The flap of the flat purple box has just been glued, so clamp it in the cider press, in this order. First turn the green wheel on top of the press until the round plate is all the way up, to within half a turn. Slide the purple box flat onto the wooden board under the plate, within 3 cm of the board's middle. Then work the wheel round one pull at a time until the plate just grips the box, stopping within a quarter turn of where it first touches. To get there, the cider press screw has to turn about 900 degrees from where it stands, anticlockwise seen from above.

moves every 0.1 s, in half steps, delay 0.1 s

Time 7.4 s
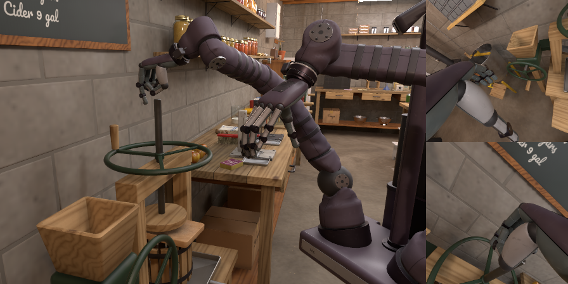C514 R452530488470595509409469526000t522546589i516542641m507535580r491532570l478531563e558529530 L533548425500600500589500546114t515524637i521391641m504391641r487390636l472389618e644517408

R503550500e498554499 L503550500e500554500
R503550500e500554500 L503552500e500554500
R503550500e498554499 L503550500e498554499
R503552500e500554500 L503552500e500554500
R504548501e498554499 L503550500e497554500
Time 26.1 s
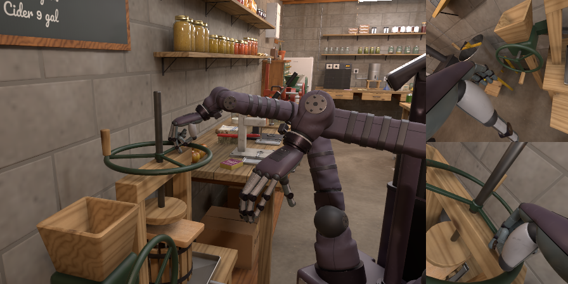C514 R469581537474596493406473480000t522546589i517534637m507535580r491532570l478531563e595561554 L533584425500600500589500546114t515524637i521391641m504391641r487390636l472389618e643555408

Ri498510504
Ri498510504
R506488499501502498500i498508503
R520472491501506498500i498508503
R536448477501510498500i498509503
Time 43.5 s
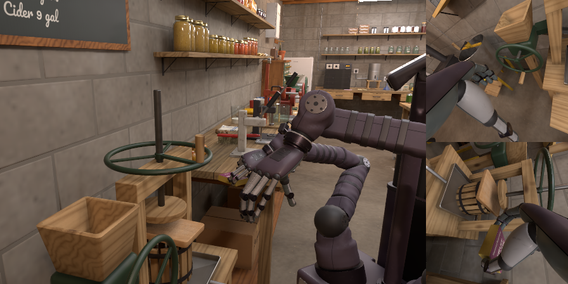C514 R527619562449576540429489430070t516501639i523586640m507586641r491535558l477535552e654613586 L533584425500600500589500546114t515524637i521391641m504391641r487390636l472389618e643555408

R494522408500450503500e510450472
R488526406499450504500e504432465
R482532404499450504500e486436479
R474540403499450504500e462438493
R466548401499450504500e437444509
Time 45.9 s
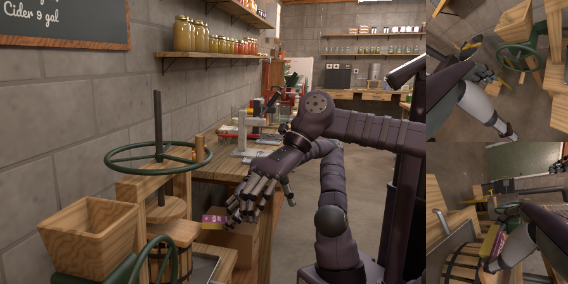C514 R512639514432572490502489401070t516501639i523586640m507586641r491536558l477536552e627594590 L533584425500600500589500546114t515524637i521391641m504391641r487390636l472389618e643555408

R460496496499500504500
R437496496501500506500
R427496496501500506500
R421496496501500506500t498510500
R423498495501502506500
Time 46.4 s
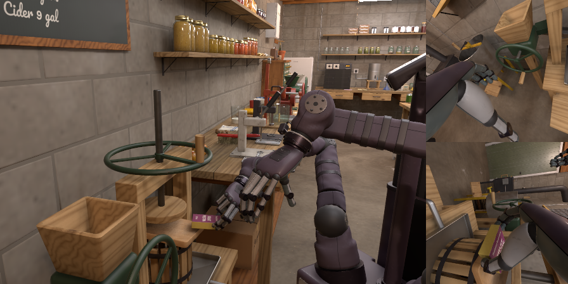C514 R504639514430571490503489401070t516501639i523586640m507586641r491536558l477536552e619590589 L533584425500600500589500546114t515524637i521391641m504391641r487390636l472389618e643555408

R427500496
R437502496502502504500
R447506496502500504500
R460510496
R474508497
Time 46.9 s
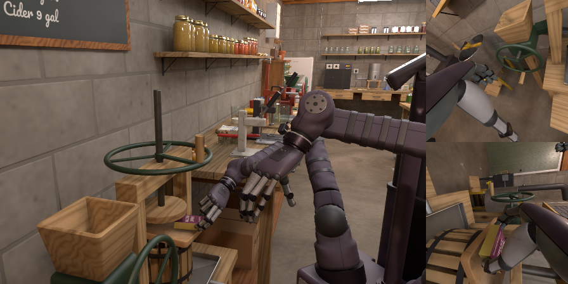C514 R488639513428569491502489401070t515501639i523586640m507586641r491536558l477536552e605586587 L533584425500600500589500546114t515524637i521391641m504391641r487390636l472389618e643555408

hold
hold
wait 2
Rt500505500i500498500m500496499
Rt501500500i500500501m500499500
Rt500498500i500502500m500502500
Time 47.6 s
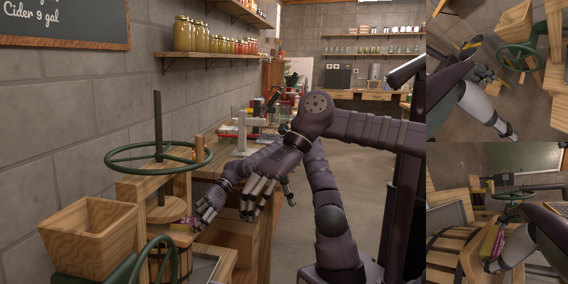C514 R485640513428569491503490401070t515501639i523586640m507586641r491536558l477536552e602585587 L533584425500600500589500546114t515524637i521391641m504391641r487390636l472389618e643555408

Rt499496500i500504500m500504500
Rt499488500i500511500m500510500r500499503l500499502
Rt500487500m500510500r500497507l501497506
Rt500491500i501505500r500496508l501497507
Rm500502500r500498508l501498507
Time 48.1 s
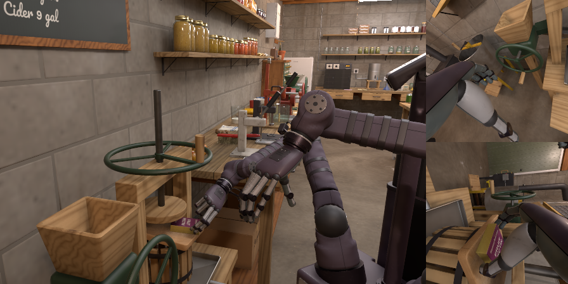C514 R485640513428569491503490401093t515489640i523597641m507596641r491535561l477534555e602585587 L533584425500600500589500546114t515524637i521391641m504391641r487390636l472389618e643555408

Rl500499504
Rt500501500r500500503
R516496500l500500501
R538492500r500500501l500500501
R564492500498502499500
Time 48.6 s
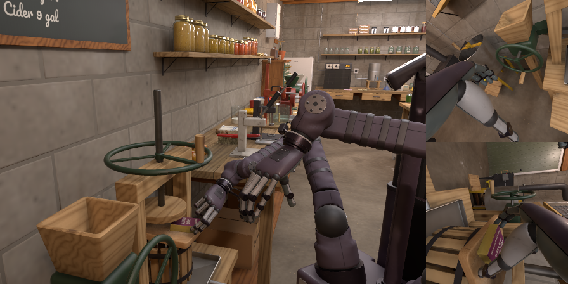C514 R485640513428569491503490401096t515486640i524597641m507598641r491532569l478532562e602585587 L533584425500600500589500546114t515524637i521391641m504391641r487390636l472389618e643555408

R582492503494508495500
R580498505489514489500
R568506508482522484500
R549514508477528477500
R538518510474532475500
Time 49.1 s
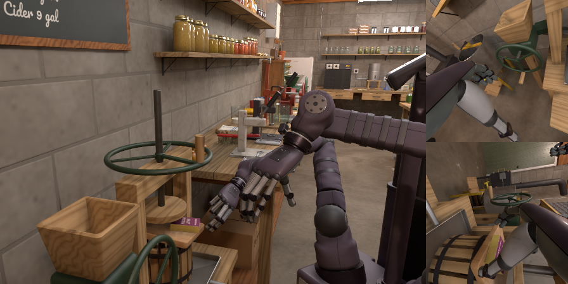C514 R500640514431572492495484401096t515487640i524597641m507598641r491532570l478532562e617586586 L533584425500600500589500546114t515524637i521391641m504391641r487390636l472389618e643555408

R531522509473532473500
R530522511474532475500
R528522512474532475500
R528520512474534475500e531474464
R528520512473534473500e529470457
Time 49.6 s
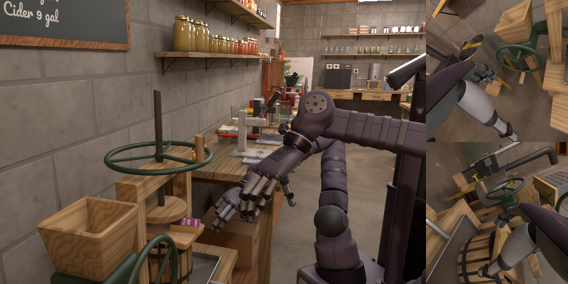C514 R507645516443582492469469410096t515487640i524597641m507598641r491532570l478532562e625582581 L533584425500600500589500546114t515524637i521391641m504391641r487390636l472389618e643555408

R528520512473534473500e526468454
R528520512473532473500e522468456
R528522512473532476500e521470458
R528522512473532476500e518472458
R528522512474534475500
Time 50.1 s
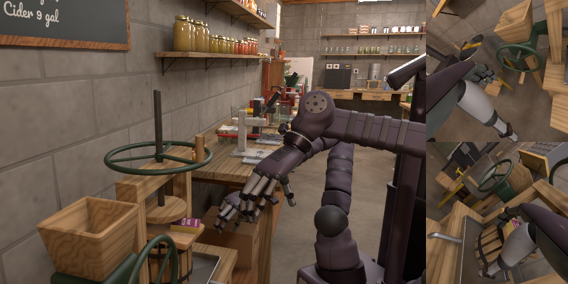C514 R514650519456589487443461428096t515487640i524597641m507598641r491532570l478532562e631576572 L533584425500600500589500546114t515524637i521391641m504391641r487390636l472389618e643555408

R528522512473534473500
R528522512473532473500e512476459
R526520513476528476500e509478463
R520516511479524481500e505480468
R515510507487516487500
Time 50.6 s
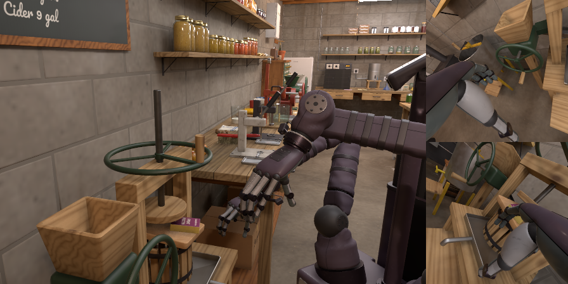C514 R520655521468592479423462449096t515487640i524597641m507598641r491532570l478532562e634571564 L533584425500600500589500546114t515524637i521391641m504391641r487390636l472389618e643555408

R508506503493510492500
hold
hold
hold
hold
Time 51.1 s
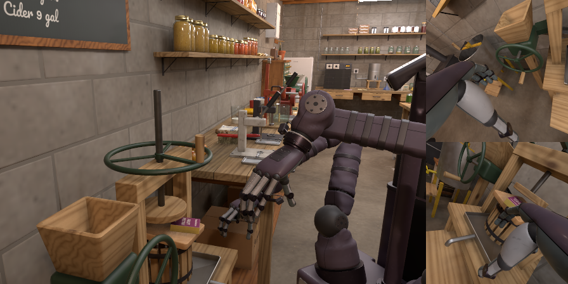C514 R522657522473593475416464460096t515487640i524597641m507598641r491532570l478532562e634569561 L533584425500600500589500546114t515524637i521391641m504391641r487390636l472389618e643555408

Rt506503501i500504499
Rt536524502i501521496m499512501r500498508l500499502
Rt563558488i501533491m499533500r498509542l499497517
Rt559588465i503549476m498551491r494560567l491525550
Rt519598447i502539475m498549481r491616539l481580547
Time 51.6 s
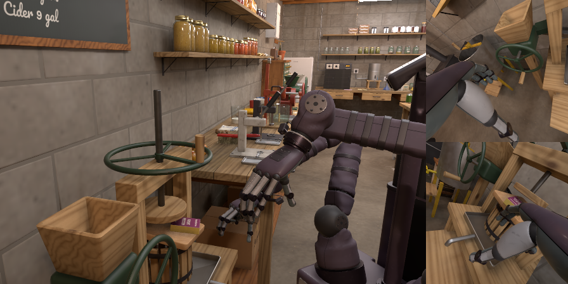C514 R522657522473593475416464460093t540500642i524612639m506606642r491531576l478531564e634569561 L533584425500600500589500546114t515524637i521391641m504391641r487390636l472389618e643555408

Rt482575455m499532481r490615494l480601513
Rt473539477i500509491m499515488r498566472l490575481
Rt487511494m500508492l499529480
Rt494503499m500506494r502505495l502507493
Rl501503497
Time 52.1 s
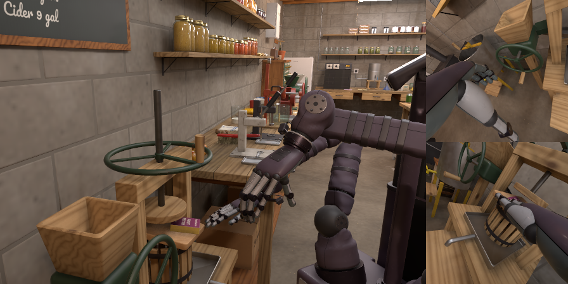C514 R522657522473593475416464460031t564617583i527659610m504666620r481659613l458634599e634569561 L533584425500600500589500546114t515524637i521391641m504391641r487390636l472389618e643555408

hold
Rr500501499
Rr500499500
Rr500499500
Rr500500499
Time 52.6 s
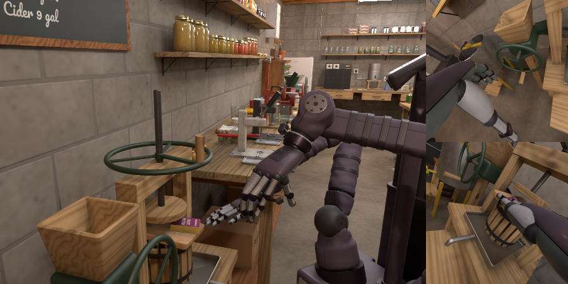C514 R522657522473593475416464460032t562618583i527660610m504671616r482662611l459637596e634569561 L533584425500600500589500546114t515524637i521391641m504391641r487390636l472389618e643555408

Rr500501499
hold
R500498497500502500500
R495498491500508500500
R491498483498514499500e485478470
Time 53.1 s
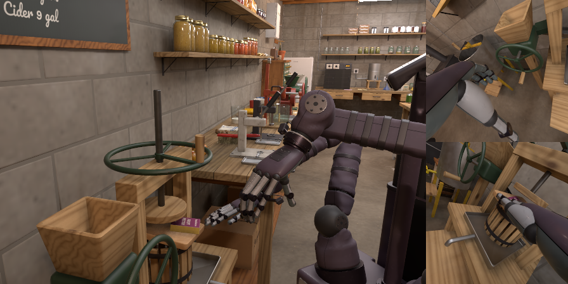C514 R522657522473593475416464460032t562618583i527660610m504671616r482662610l459637596e634569561 L533584425500600500589500546114t515524637i521391641m504391641r487390636l472389618e643555408

R485498478500518497500e477470459
R478498480500518497500e469470462
R467496484
R459494491500508500500
R454494494
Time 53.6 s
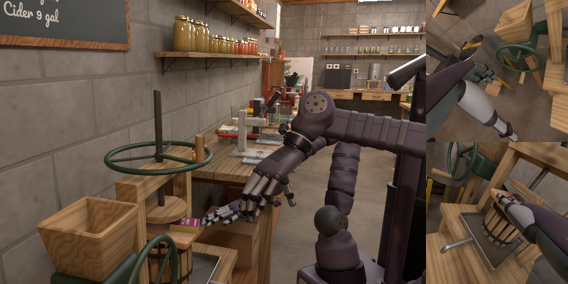C514 R519656519472593478411466469032t562618583i527660610m504671616r482662611l459637596e629564555 L533584425500600500589500546114t515524637i521391641m504391641r487390636l472389618e643555408

R451492497
R451492497
R452490500
R452490500
R452490500
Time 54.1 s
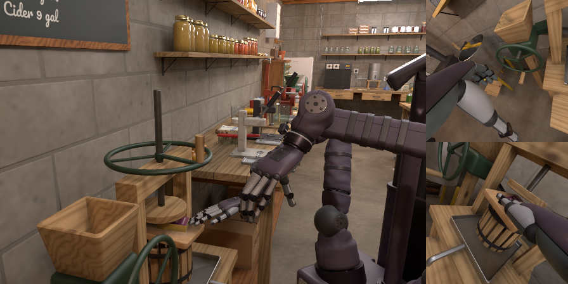C514 R509655518471593478411466471032t562618583i527660610m504671616r482662611l459637596e619561555 L533584425500600500589500546114t515524637i521391641m504391641r487390636l472389618e643555408

R454492500
R463494499
R478494498
R491496498
hold
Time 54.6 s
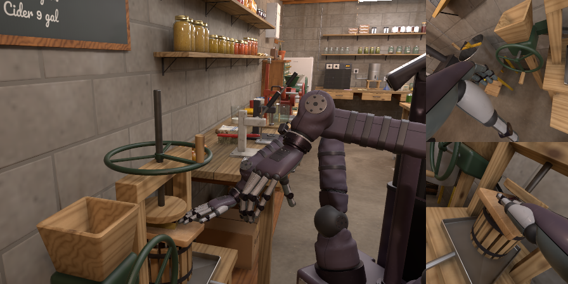C514 R499654518471593478411466471032t562618583i527660610m504671616r482662611l459637596e610560555 L533584425500600500589500546114t515524637i521391641m504391641r487390636l472389618e643555408

hold
hold
hold
hold
Re496496492
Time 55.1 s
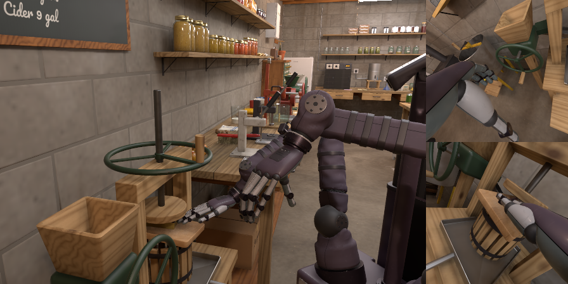C514 R499654518471593478411465471032t562618583i527660610m504671616r482661611l459637596e610560555 L533584425500600500589500546114t515524637i521391641m504391641r487390636l472389618e643555408

hold
Re494492482
Re495490478
hold
Re494490475
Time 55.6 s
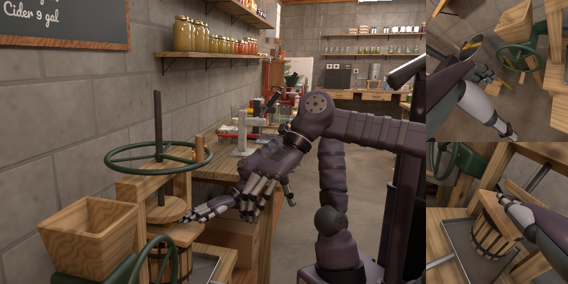C514 R499654518471593478411465471032t562618583i527660610m504671616r482661611l459637596e609559552 L533584425500600500589500546114t515524637i521391641m504391641r487390636l472389618e643555408

Re493490474
R504498501e495490471
R521498499e516494480
R543498501
R572498503
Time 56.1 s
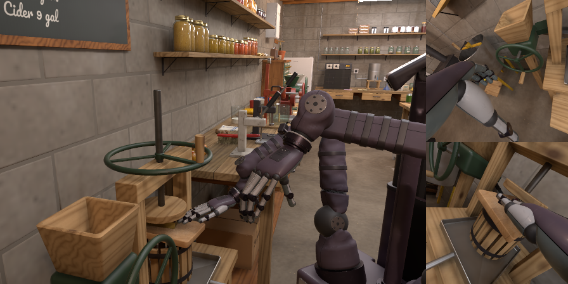C514 R499654518471593479411465471032t562618583i527660610m504671616r482661611l459637596e609557547 L533584425500600500589500546114t515524637i521391641m504391641r487390636l472389618e643555408

R590496505
R600484515501502498500
R596468527505502497500
R574444548509506495500
R552426564515508491500e575498366
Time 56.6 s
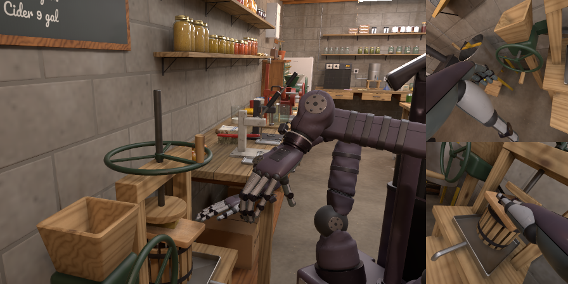C514 R514652519470593479411465471032t562618583i527660610m504671616r482661611l459637596e629559541 L533584425500600500589500546114t515524637i521391641m504391641r487390636l472389618e643555408

R530412575516510490500e543498371
R519410576516510490500e520498388
R512422566515510491500e501498412
R509440550511508493500e489496430
R506462531e488496454
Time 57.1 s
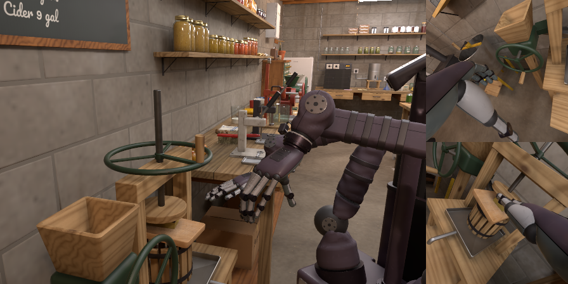C514 R523637533474596489408472474032t562618583i527660610m504671616r482661611l459637596e639559518 L533584425500600500589500546114t515524637i521391641m504391641r487390636l472389618e643555408

Re491498475
hold
hold
hold
Ri500499501
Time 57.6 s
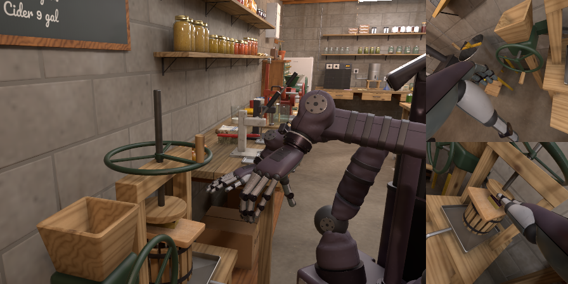C514 R525631539476597493406476475032t562618583i527660610m504671616r482661611l459637596e637558512 L533584425500600500589500546114t515524637i521391641m504391641r487390636l472389618e643555408

Rt501496504i496486514m499491509r500498502
Rt501483511i489452532m499444529r501473520l500489509
Rt493467515i488413533m500387510r505409523l505450524
Rt478453509i494406515m502384459r508379478l514407501
Rt465448495i499440500m503430436r508409441l517412459
Rt473463494i501478496r504466444l513453446
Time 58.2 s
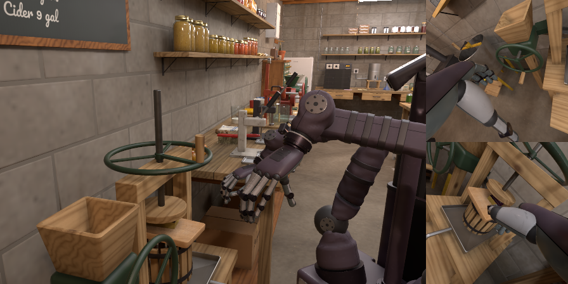C514 R525631539476597493406476475000t556594597i514589647m503577640r485593638l462601617e637558512 L533584425500600500589500546114t515524637i521391641m504391641r487390636l472389618e643555408

Rt483479496i500495498r501496476l505491466
Rt495493497i500495498r500499492l501500490
R499496502t497497497m500500498r500501495l500500497
R487476510i500497499r500501496
R474454520i500497499
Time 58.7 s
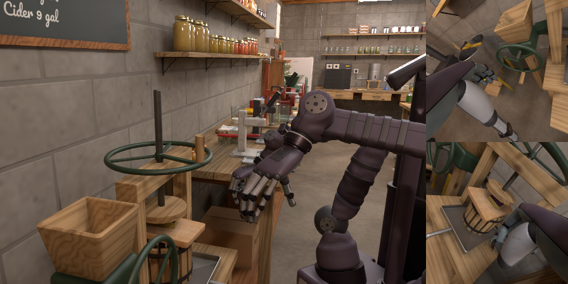C514 R524631539476597493406475475000t523547590i515545641m506535581r491531572l478531564e637558512 L533584425500600500589500546114t515524637i521391641m504391641r487390636l472389618e643555408

R456424534500502500500
R444404542
R436390549500502503500i500499500e441482517
R432386551500502503500
R432386551
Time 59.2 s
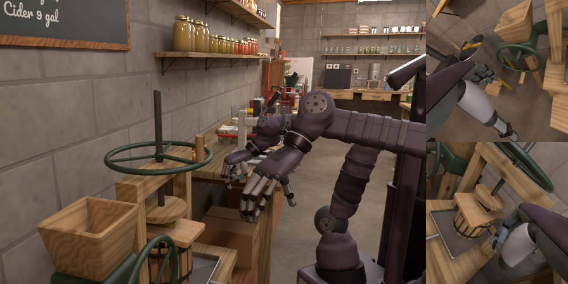C514 R515616545476597493406475476000t522547589i515543641m506535580r491532570l478531563e630555514 L533584425500600500589500546114t515524637i521391641m504391641r487390636l472389618e643555408

R432386551499502502500
R433386552499504502500
R433384552
R433384549500504503500
R433384549e418500550
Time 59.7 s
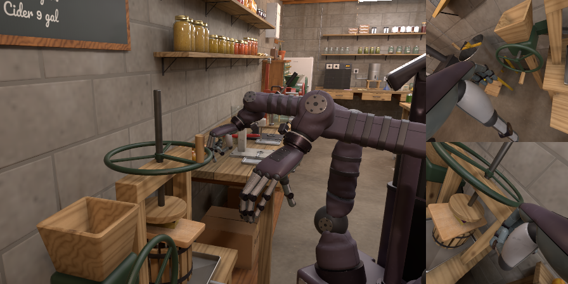C514 R501592556476597493406475478000t522547589i516542641m506535580r491532570l478531563e615553522 L533584425500600500589500546114t515524637i521391641m504391641r487390636l472389618e643555408

R428386545499502504500
R423390536
R413400513498498509500
R403414487497496513500
R397436457496494518500
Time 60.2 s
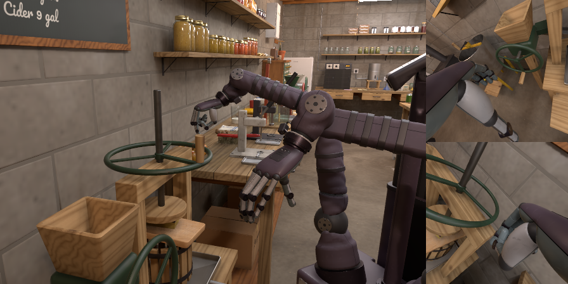C514 R485569564474596493406473479000t522547589i516542641m506535580r491532570l478531563e597554535 L533584425500600500589500546114t515524637i521391641m504391641r487390636l472389618e643555408

R395458432495492519500
R396474415495490519500
R397480408494488521500
R398484407495488522500
R405492410495488519500
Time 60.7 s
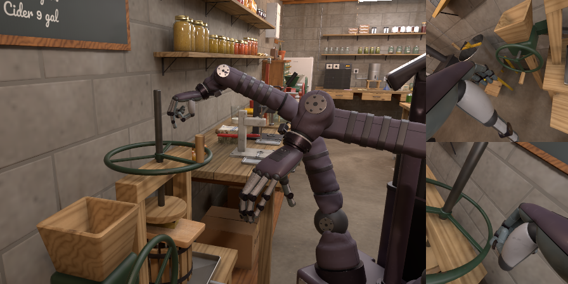C514 R463560552464592488411462474000t522547589i516542641m506535580r491532570l478531563e583559543 L533584425500600500589500546114t515524637i521391641m504391641r487390636l472389618e643555408

R429518431499492507500
R458548457503496492500
R482576481508498481500
R499590492509500476500
R517584501506504482500
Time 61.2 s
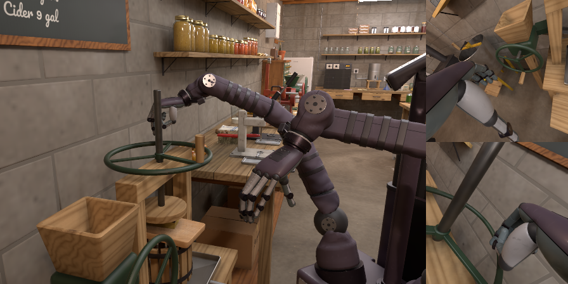C514 R449564540461591486414459470000t522547589i516542641m506535580r491532570l478531563e573563545 L533584425500600500589500546114t515524637i521391641m504391641r487390636l472389618e643555408

R536572506504508488500
R563544507503512492500
R585522499503516492500
R607504480502520494500
R619498459502524491500e621460427
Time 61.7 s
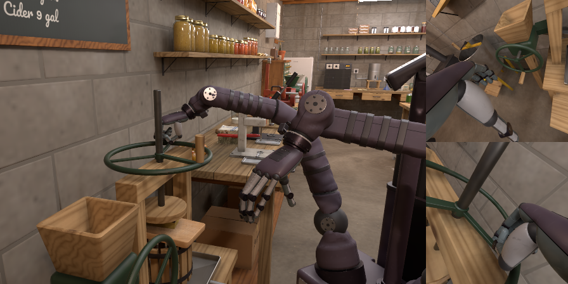C514 R457580540471595491408470473000t522547589i515545642m506535580r491532570l478531563e583559542 L533584425500600500589500546114t515524637i521391641m504391641r487390636l472389618e643555408

R623496429501524493500i502489496e622466413
R613496403501526493500i502491496e611478404
R587496380502526494500i502491497e588488404
R560496366501526496500i502491496e563494404
R529496357500524497500i502490496e532498405
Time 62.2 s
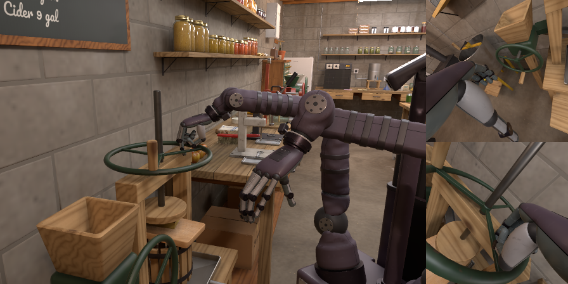C514 R477580530474597496404474489000t522547589i515548643m506535580r491532570l478531563e607553526 L533584425500600500589500546114t515524637i521391641m504391641r487390636l472389618e643556408

R501496353500524500500i502490495
R470496357500526503500i501491496
R446498365500526503500
R433500391499522504500
R434502419499516504500
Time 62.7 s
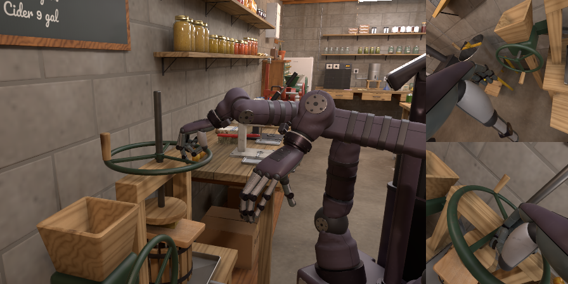C514 R478580501475597503404475509000t522547589i517536637m506535580r491532570l478531563e607553506 L533584425500600500589500546114t515524637i521391641m504391641r487390636l472389618e643555408

R453500453
R474500475499504502500
Ri499502501
Ri499503502
Ri498508504
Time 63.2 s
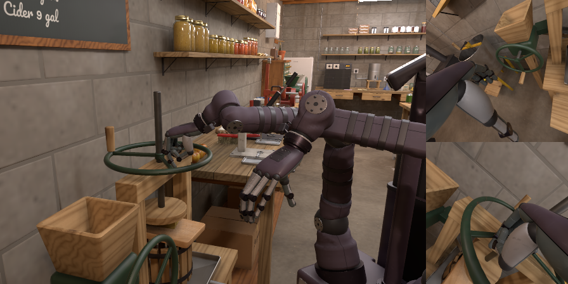C514 R469580491474596505405473516000t522547589i517533636m506535580r491532570l478531563e598555498 L533584425500600500589500546114t515524637i521391641m504391641r487390636l472389618e643555408

Ri498509504
R509490502500498500500i498510505
R523474513500494500500
R536450526498492499500i498509504
R543426539500490497500i499504501
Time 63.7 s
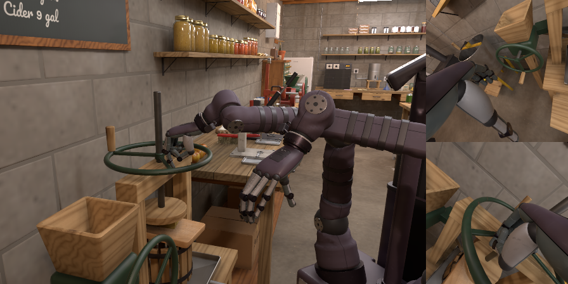C514 R470579491473596504405473515000t522547589i516542641m506535580r491532570l478531563e599554498 L533584424500600500589500546114t515524637i521391641m504391641r487390636l472389618e643555408

R547424560500486497500i500500499
R547444588500480497500i500498499
R537472614500476497500i500498499
R521490631500472497500e511498590
R497500636500472497500e486502586
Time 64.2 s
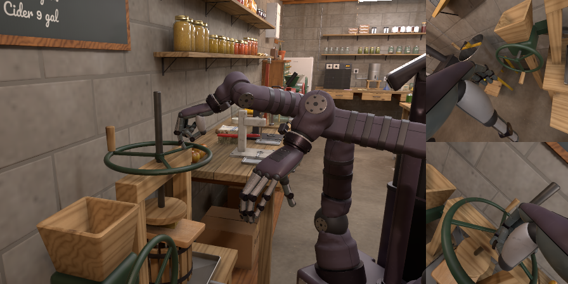C514 R478567502474597501404474507000t522547589i515543641m506535580r491532570l478531563e604552513 L533584425500600500589500546114t515524637i521391641m504391641r487390636l472389618e643555408

R475504635500472500500
R452506625500472503500
R432508615499472504500
R424522593499476504500
R434546565499482504500
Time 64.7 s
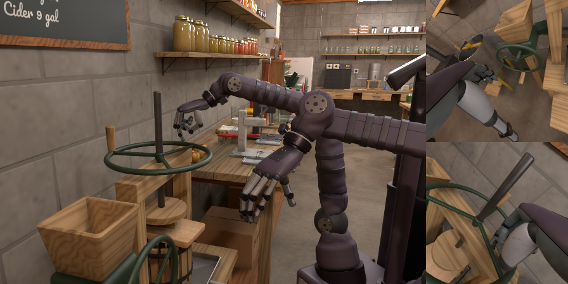C514 R473567531474597495405474485000t522547589i515543641m506535580r491532570l478531563e597554532 L533584425500600500589500546114t515524637i521391641m504391641r487390636l472389618e643555408

R460562535
R498564509502498501500
R534550486501506498500
R562528467501512498500
R576510446501518498500e582478425
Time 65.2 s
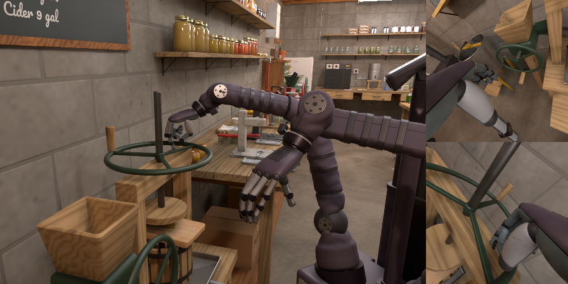C514 R466579538474596493406473479000t522547589i515543641m506535580r491532570l478531563e592555536 L533584425500600500589500546114t515524637i521391641m504391641r487390636l472389618e643555408

R583502421501522496500e588482409
R577500393501524496500e581490398
R563498366501524496500i501494498e566496391
R536496358500526497500i501494498
R506498357500526500500i501493497
